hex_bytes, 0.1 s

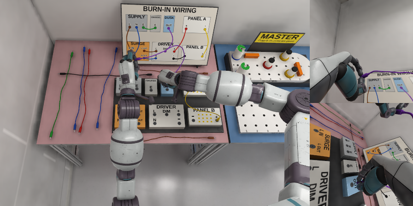R 153 1094 611, 20 96 20, -76 2 65, 1, tips 22 46 153, 33 67 154, 9 68 155. L -31 899 630, 17 42 89, 38 81 -45, 0, tips 27 -44 133, 31 -69 134, 9 -56 79. Base. Camera 1201, 7 91 41, 100 -7 0

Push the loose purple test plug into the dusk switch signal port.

800800800800800800FFF800800800800800800800800800800800800800800800FFF800800800800800800800800800800800800
